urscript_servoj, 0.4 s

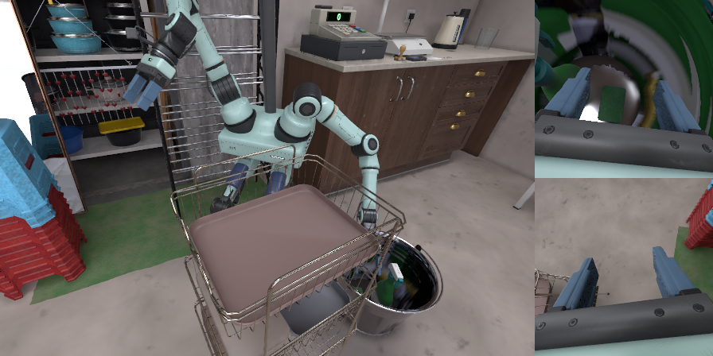R joints -34 -6 -5 115 107 -56 81, 381 -195 910, 65 -29 -71, -41 -91 0, 70. L joints 105 105 60 72 59 4 5, 131 546 241, 64 18 -74, 27 -96 0, 80. Torso joints 115. Camera 903 351 1133, -79 -26 -56, -34 94 4
servoj([-0.5939, -0.1112, -0.0797, 2.0016, 1.8747, -0.9753, 1.4176]) # right
rq_move(65) # right
servoj([1.8332, 1.8306, 1.0424, 1.2538, 1.0341, 0.0712, 0.0890]) # left
rq_move(38) # left
set_torso([0.115])

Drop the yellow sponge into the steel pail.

servoj([-0.5950, -0.1126, -0.0786, 1.9988, 1.8773, -0.9782, 1.4138]) # right
servoj([2.1347, 1.8052, 1.2523, 1.6981, 0.9684, -0.2233, 0.0302]) # left
set_torso([0.113])
